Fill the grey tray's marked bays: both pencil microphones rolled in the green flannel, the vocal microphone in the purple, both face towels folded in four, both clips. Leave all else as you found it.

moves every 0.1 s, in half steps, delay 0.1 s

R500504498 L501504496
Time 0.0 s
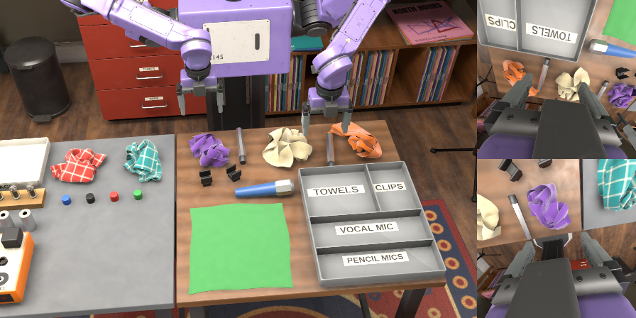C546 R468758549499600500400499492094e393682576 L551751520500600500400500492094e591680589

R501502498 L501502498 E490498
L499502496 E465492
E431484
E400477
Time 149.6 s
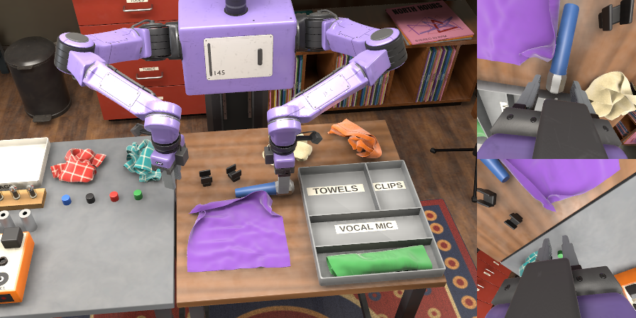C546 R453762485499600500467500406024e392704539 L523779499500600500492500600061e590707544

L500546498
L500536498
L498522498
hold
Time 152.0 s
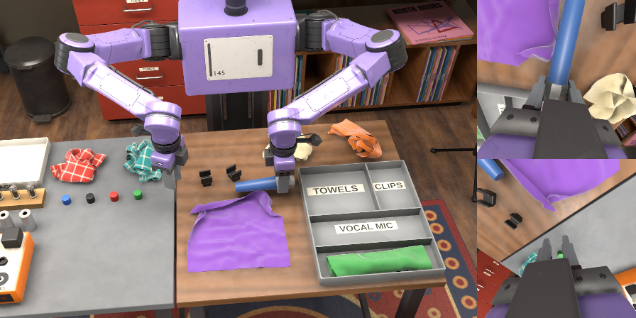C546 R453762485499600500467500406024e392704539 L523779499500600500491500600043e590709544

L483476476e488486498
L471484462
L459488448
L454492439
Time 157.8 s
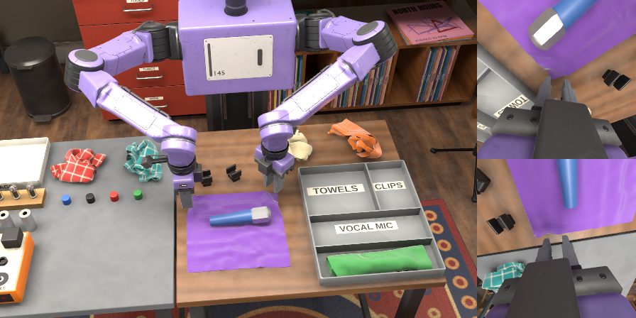C546 R461777482500600500508500400024e398712532 L517780497500600500427500568024e581702543

R499508508500520500500e480494513 L500512498500506500500
R500510512500528500500 L502514498500508500500
R500512514500532500500 L502516498500508500500
R500512516500536500500 L503518496500510500500
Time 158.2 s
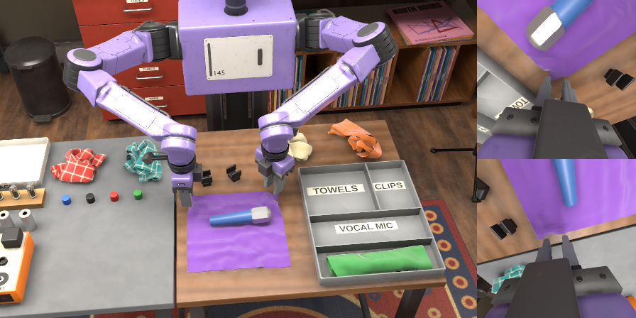C546 R461778483500600500495500400024e397712533 L518782497500600500430500571024e582702542

R499512520500538500500 L503520496500510500500
R499512520500540500500 L502520498500512500500
R499514520502542498500 L502520498500510500500
R500512518502540498500e484488516 L504518499500510500500
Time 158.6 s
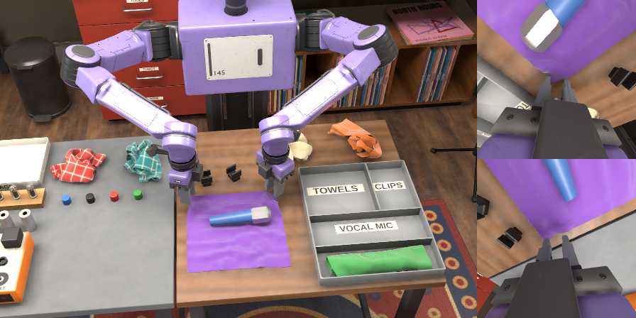C546 R461779487500600499476499403024e395710534 L518784497500600500433500575024e582704542

R500512516502538500500e482490516 L505518497500510500500
R500510514500532500500 L503516496500510500500
R500510512500528500500 L501514496
R501508510500520500500 L500512498500506500500
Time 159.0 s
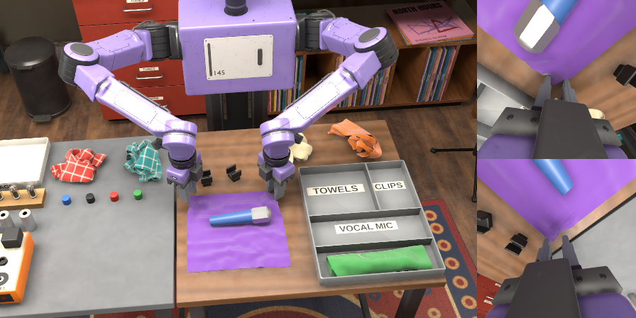C546 R461781490500600500453500412024e394709535 L519787497500600500439500579024e583705541

R499506506500514500500 L500510498
R500504502500508500500
hold
hold
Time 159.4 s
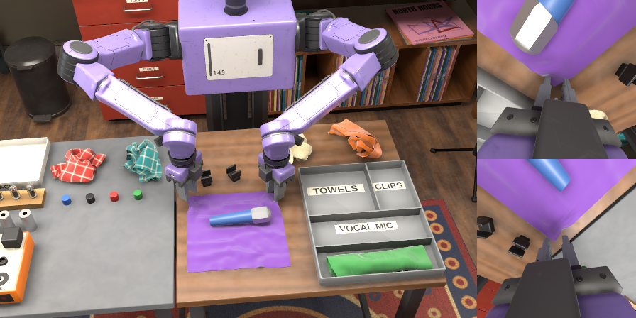C546 R460782492500600499446500416024e394708536 L519788497500600500440500580024e583706541

hold
R500510498502506500500
R500516502502512500500
R499528504502518500500
R499534508500522500500
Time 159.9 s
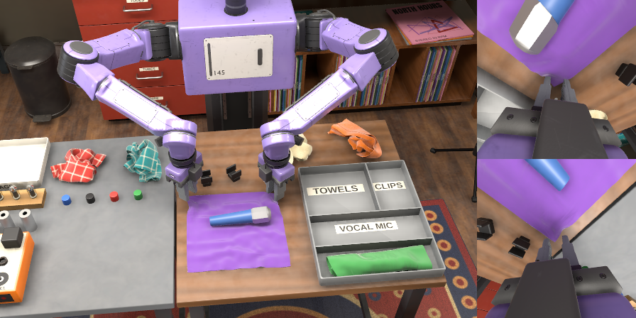C546 R460783492500600500443500418024e394708536 L519788497500600500440500580024e583706541

R497532508500522500500
R497526506500520500500
R498518502
hold
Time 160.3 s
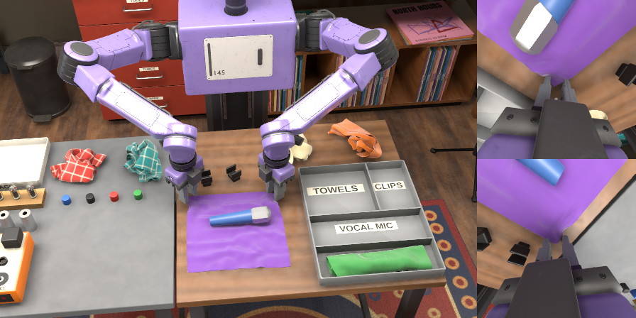C546 R460787494500600500433500425024e394709536 L519788497500600500440500580024e583706541

hold
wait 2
R501504496 L501504496
R501508496 L501508496
R500512498 L501512496
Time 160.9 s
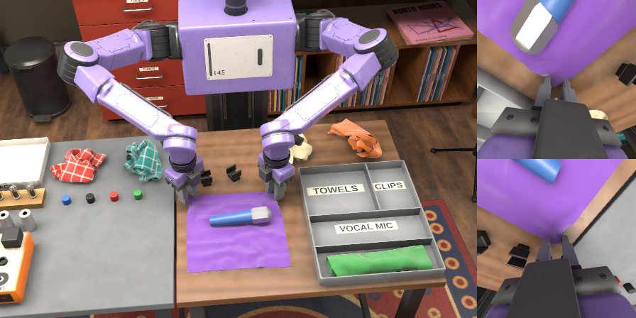C546 R460788494500600500432500427024e394709536 L519788497500600500440500580024e583706541

R500512498 L500512498
R502512498 L500512498
R503510496 L500510498
R500510498 L500512498
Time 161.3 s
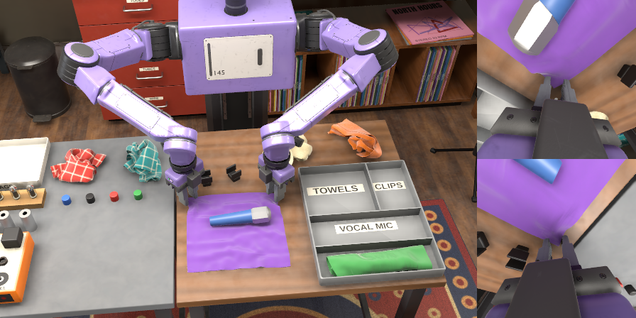C546 R460790494500600500432500427024e394709535 L519789497500600500440500580024e583707541

hold
R501508496502502500494 L499510496502500498494
hold
R501508496 L499508496
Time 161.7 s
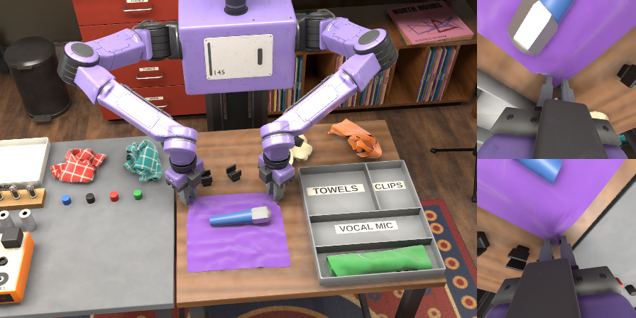C546 R460790494500600500431500427018e394709535 L519789497500600500440500580018e582707541

hold
R501510496500500500497 L499510496500500500497
R503508496
hold
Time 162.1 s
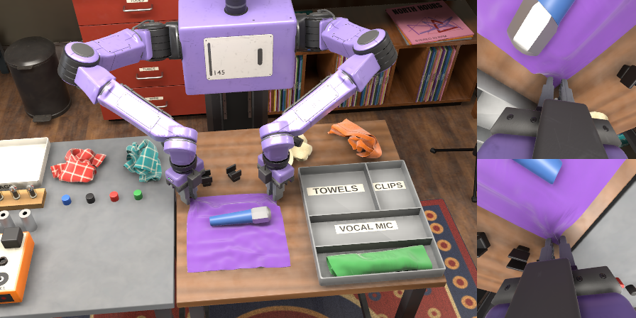C546 R460790494500600500431500427015e394709535 L519789497500600500440500580015e582707540

hold
R501508496502500502496 L498508498502500500495
hold
R501510496 L499510496
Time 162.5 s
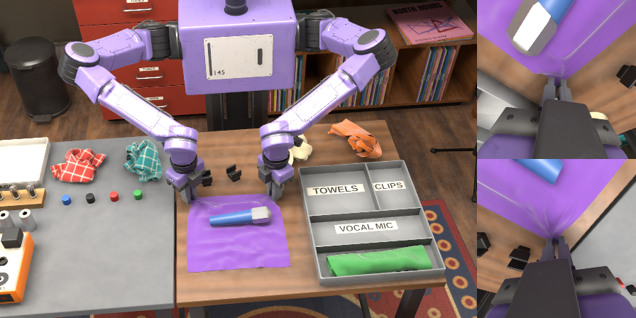C546 R460790494500600500431500427011e394709535 L518789497500600499440500580011e582707541

hold
R501508496500500500497 L499510496500500500497
hold
L499508496500500498504
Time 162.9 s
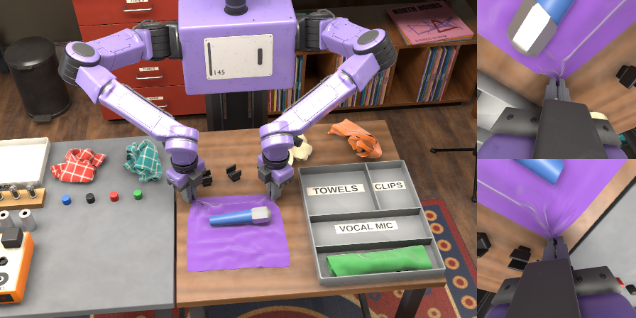C546 R461790494500600500431500427007e395709535 L518789497500600499440500580005e582707540

R501510496502500500500
R501510496502500500497 L499510496502500498497
R501508496
R501508496502500500504 L498510498502500500505
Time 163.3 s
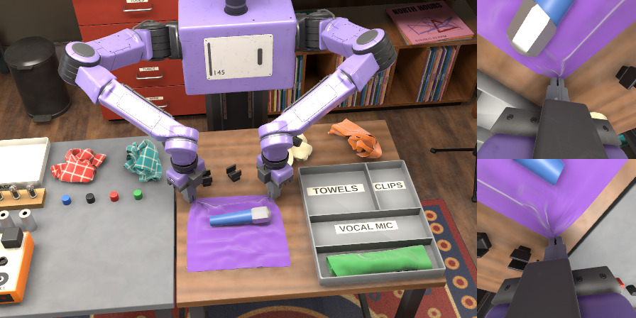C546 R461790494500600500431500427003e395709535 L518789497500600500440501580002e581706540

hold
R501510496500500500497 L498510498500500500497
hold
R501508496
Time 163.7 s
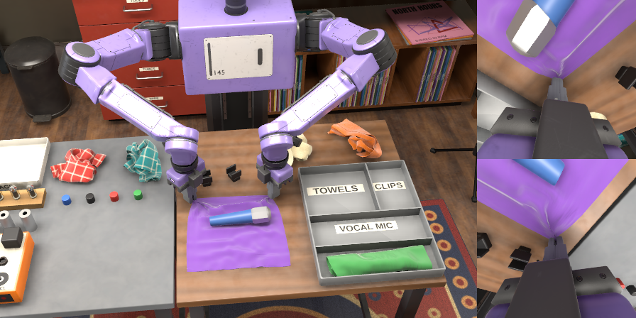C546 R461790494501600500431500427002e395709535 L518789497500600499440500580000e581706540

hold
hold
R501510496
R501510496502500502504
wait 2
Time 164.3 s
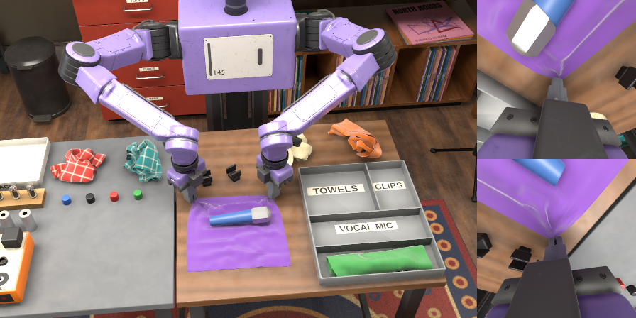C546 R461790494500600500431500427002e395709535 L518789497500600499440501580000e581706540

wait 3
L499496496
L499486496502502500510
L497476494502500500506
L495470491502500500525
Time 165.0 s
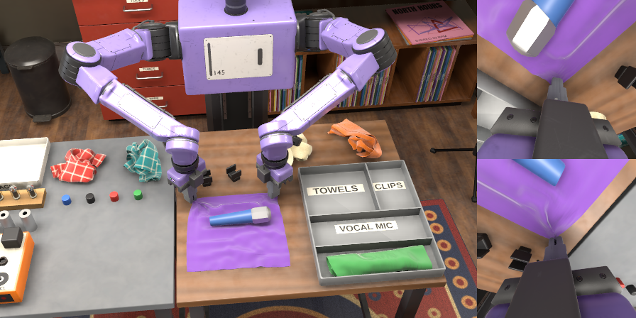C546 R461790494500600500431500427002e395709535 L518788497500600500440500580003e581706541

L491474491502494500500
L489480490502490500500
L491490491
hold
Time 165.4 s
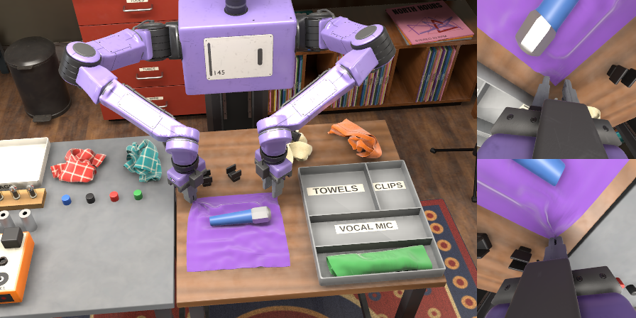C546 R461790494500600500431500427002e395709535 L517784496500600500439500579028e580703541

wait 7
L499504494
hold
hold
hold
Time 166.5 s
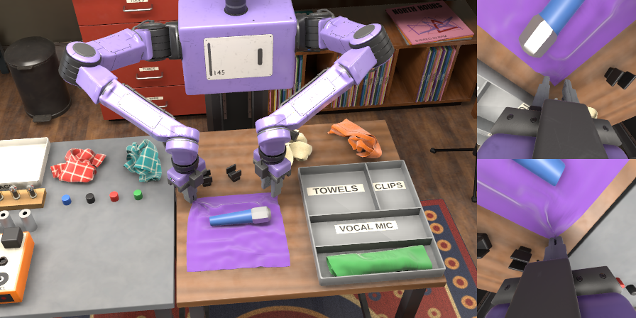C546 R461790494500600500431500427002e395709535 L516783495500600501436499577028e579703541

L502510498500496500500
L504518501500494500500
L508526503500490500500
L510530503500488500500e515500506
L508530503500488500500
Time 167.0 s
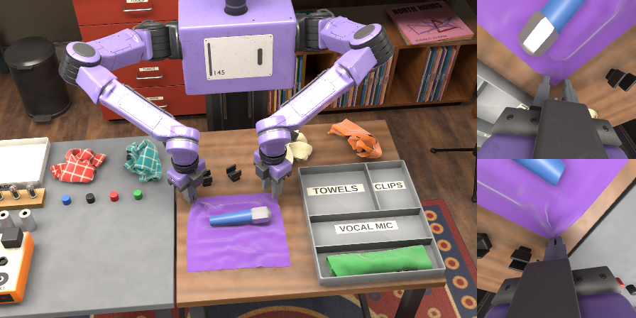C546 R461790494500600500431500427002e395709535 L516784496500600500435500576028e580703541

L508526501500490500500
L504518499
hold
L500506498500498500500
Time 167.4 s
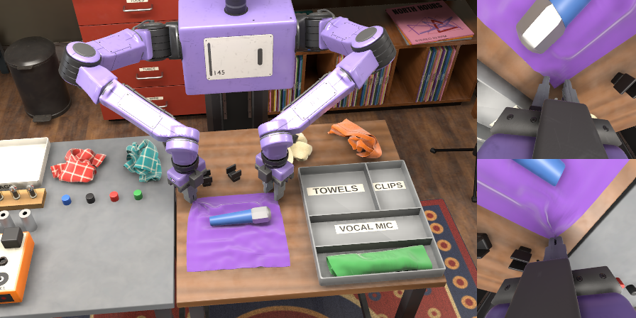C546 R461790494500600500431500427002e395709535 L518788497500600500430500571028e581705541

hold
hold
hold
L499506494
L499508494
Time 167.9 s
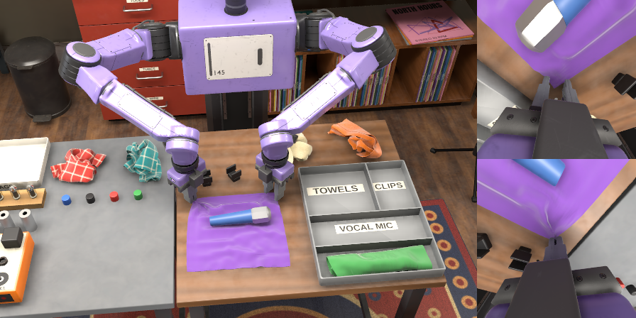C546 R461790494500600500431500427002e395709535 L518789497500600500429500571028e581705541

L499512496
L501512496
L501512496
L501514496
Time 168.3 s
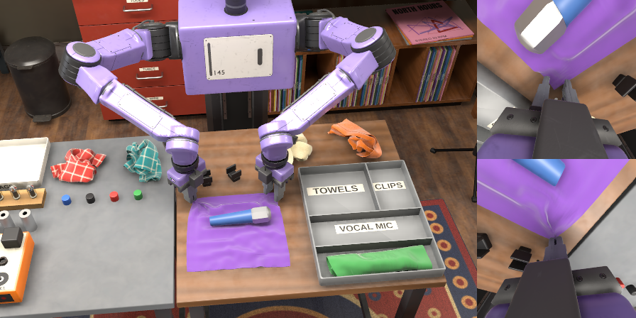C546 R461790494500600500431500427002e395709535 L518789497500600500429500571028e581705541

hold
L501512496
L501510496502500500494
hold
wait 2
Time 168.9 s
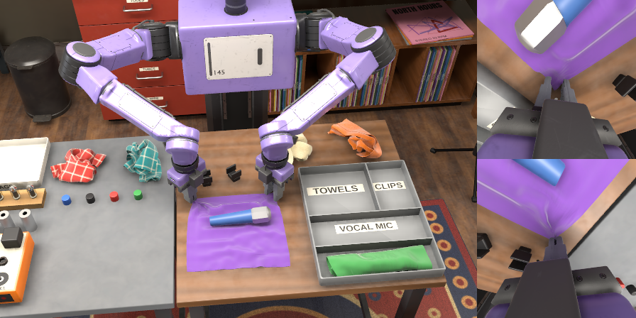C546 R461790494500600500431500427002e395709535 L518789497500600500429500571023e581705541

L499512496500500498496
hold
L499510496
L499510496502500500500
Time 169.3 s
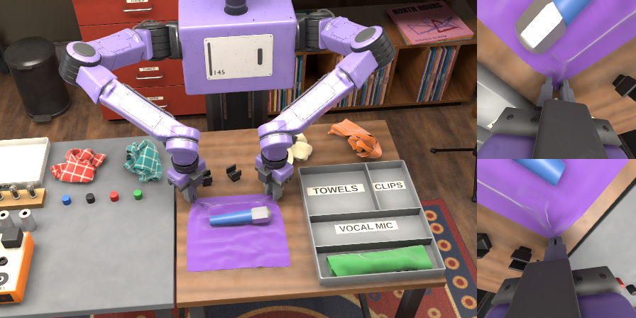C546 R461790494500600500431500427002e395709535 L518789497500600499429501571019e580705541

L499510496502500500496
hold
hold
hold
L499512496502500500496
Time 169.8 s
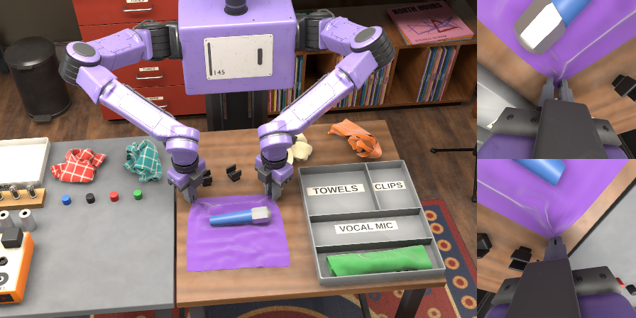C546 R461790494500600500431500427002e395709535 L517789497500600500429500571015e580705540

hold
L498510498
hold
L498510498500500500497
hold
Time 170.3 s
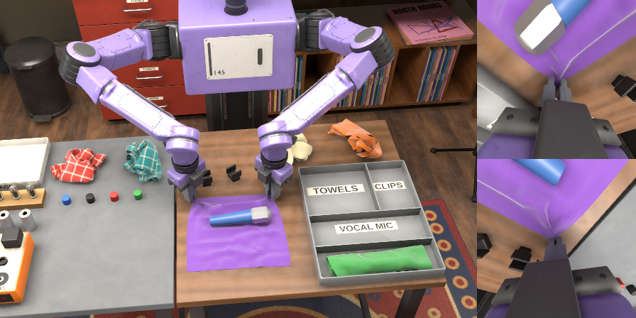C546 R461790494500600500431500427002e395709535 L517789497500600500429500571011e580705540

L499512496
hold
L499510496502500498497
hold
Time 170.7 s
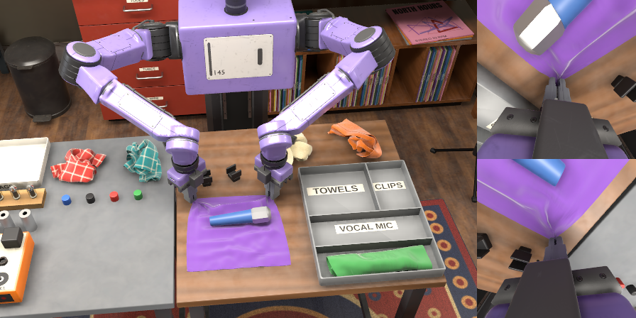C546 R461790494500600500431500427002e395709535 L517789497500600499429500571007e580705540

L501512496502500500505
hold
L500512498502502500497
L498510498
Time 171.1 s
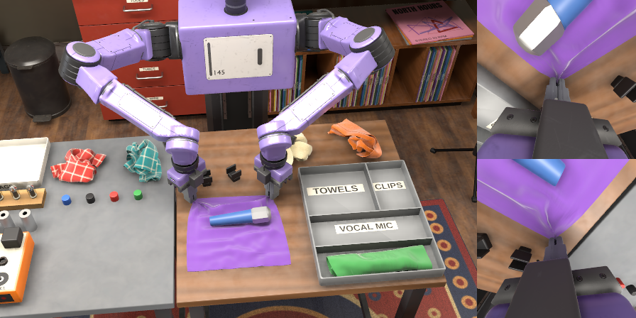C546 R461790494500600500431500427002e395709535 L517789497500600500429500570005e580705540

hold
L499512496
hold
L501512496500500500504
hold
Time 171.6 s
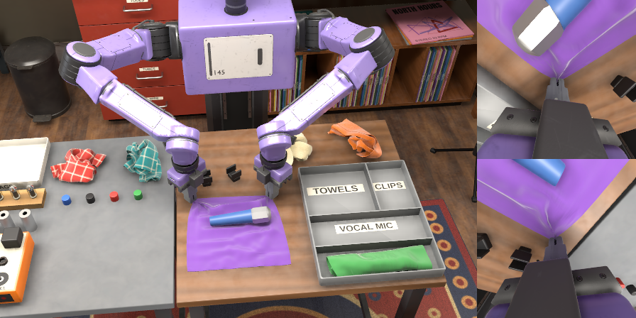C546 R461790494500600500431500427002e395709535 L517789497500600500430500571002e580705540

hold
hold
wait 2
R499504494502496500500 L501506496502502498500
R499498492502492500500 L501500492502504498500
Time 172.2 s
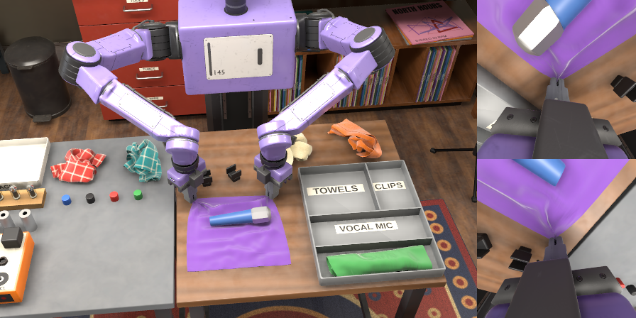C546 R461790494500600500431500427002e395709535 L517789497500600499430500571002e580705540

R500488486500486500500 L502490488502510498500
R500478482500482500500 L502478484502514500500
R501468478500476500500 L500470484502518500500
R503466478500472500500 L503466480502520500500
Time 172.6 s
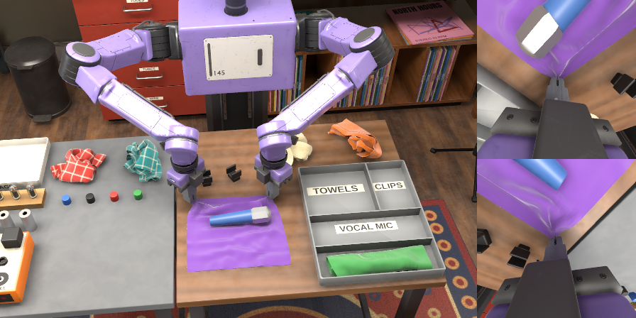C546 R461787492500600500438500422002e395708535 L517787496500600500434500575002e580704540

R503470474500470500500 L501470478500524498500
R502474472500470500500 L501472476500524498500
R502476470500470500500 L502474474500526500500
R502476468500468500500e500500500 L502474470500528500500e506498503
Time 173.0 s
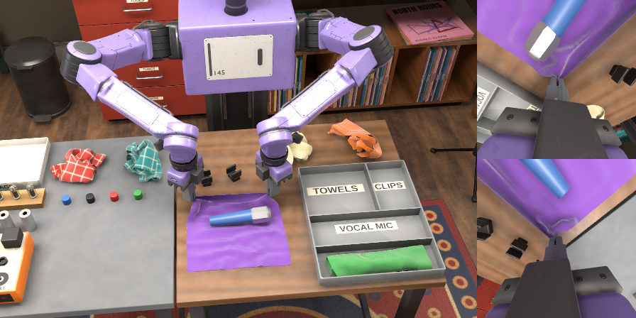C546 R461781488500600500452501412002e396707535 L517781492501600501444500583002e579704541

R505478464500466502500 L503474466500532500500
R505482460500464500500 L503478464500534500500
R506488458500464500500 L503484464500534500500
R504494458500464500500 L503490464500532500500
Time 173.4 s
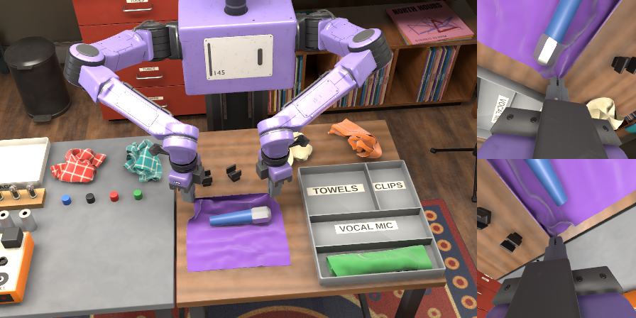C546 R462777483500600501470501404002e398708533 L518776487501600501461500592002e578705540

R504498458500464500500 L503496466500530500500
R504502456498464500500 L503502466500530500500
R504508456498466500500 L503504466500528500500
R504512454498468502500 L503504466500528500500
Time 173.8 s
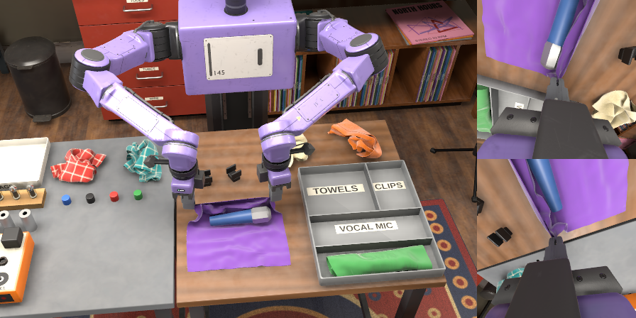C546 R463776476500600501491501400002e402710530 L518775482501600501478499597002e576707538

R504516456500470502500e512518489 L504504470500526498500
R504516458500472502500 L504504472500524500500
R505520462500474500500 L503508474500522500500
R503522466500476500500 L502512474500522500500e504510499
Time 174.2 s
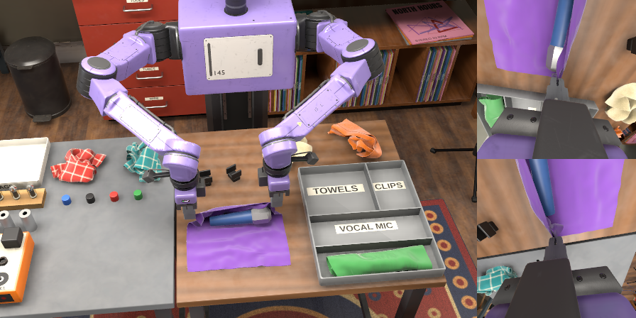C546 R463778470499600501509501400002e406714527 L519775478501600501493499600002e574710536

R504526468500478500500 L501514476498520500500
R504530470500480500500 L501518476498520500500
R503528474498484500500 L503518480500516500500
R503522480498488500500 L502516484500512498500
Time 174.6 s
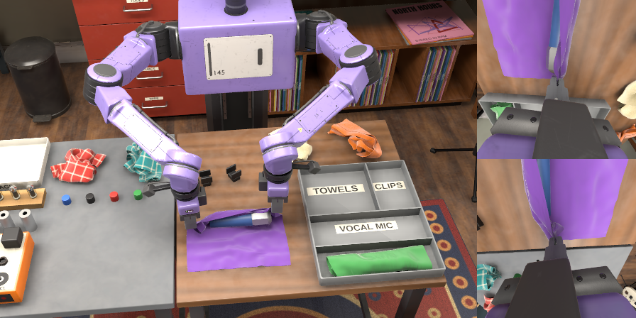C546 R464782465500600501521501402002e410718525 L519777474501600500504500600002e573714535

R500514486
L501506494500504498500
L501506496
hold
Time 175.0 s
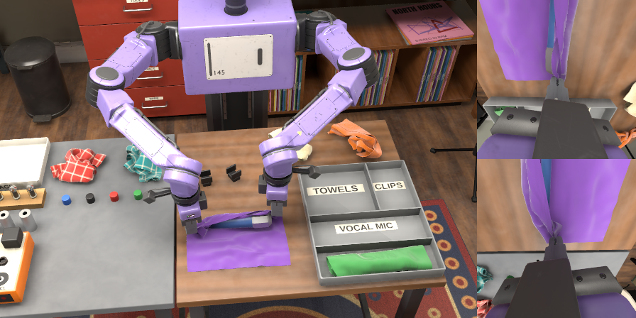C546 R464784463500600500525500403002e411720524 L519778473501600500509500600002e572715534

L501506496500500500500
L501504496
hold
hold
hold
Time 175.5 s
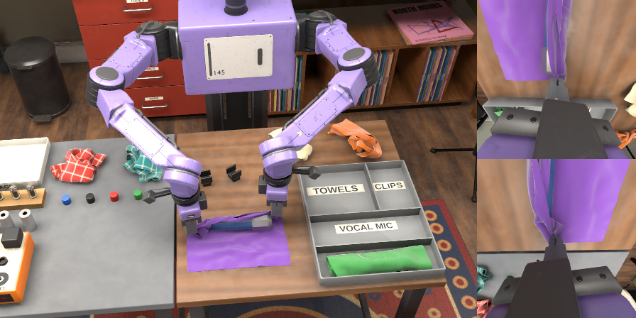C546 R464784463500600500525500403002e411720524 L519779473501600500509500600002e572715534

R501506494500498502500 L501504494500502500500
R501506492500496502500 L499506490500504500500
R504508488502492500500 L500510486500506500500
R504510482502490500500 L498512484500508500500
R507512481500490500500 L498512482500510500500
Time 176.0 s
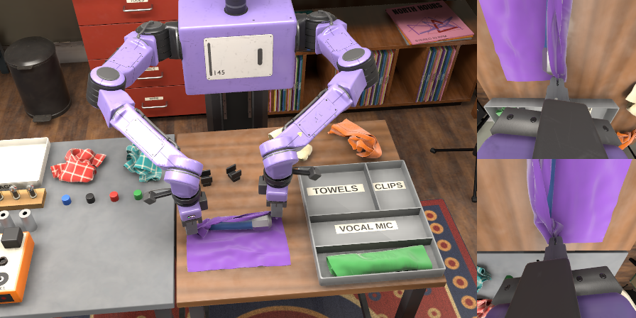C546 R465784463500600500527500404002e412720524 L519779472501600500511500599002e571716534

R507512481500490502500 L497512479500510500500
R504510482500492502500 L498512482500508500500
R504508484500494500500 L496512485500506500500
R502506488500496500500 L497510490
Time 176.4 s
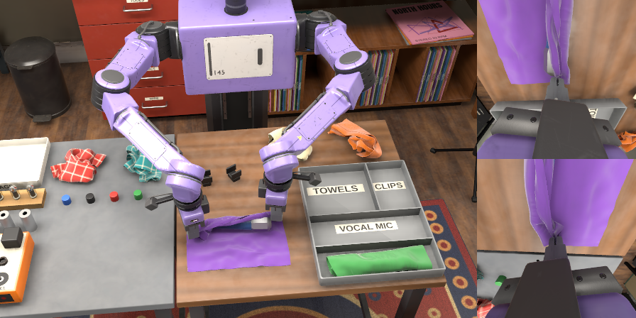C546 R466785461499600500533500405002e415721523 L519780470500600500516500599002e569717533

hold
hold
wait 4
L499504496
hold
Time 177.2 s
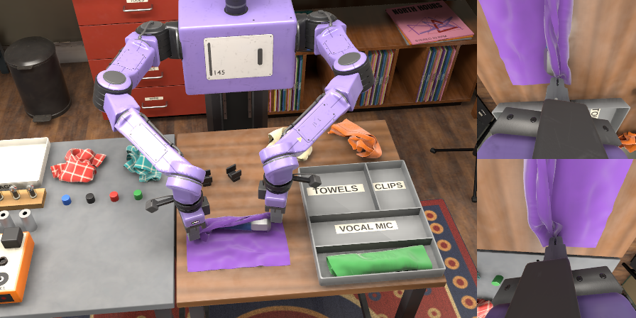C546 R466785460500600500534500406002e415722523 L519780469500600500517500599002e569718533

hold
hold
R501504496500500500514 L501506496500500500514
hold
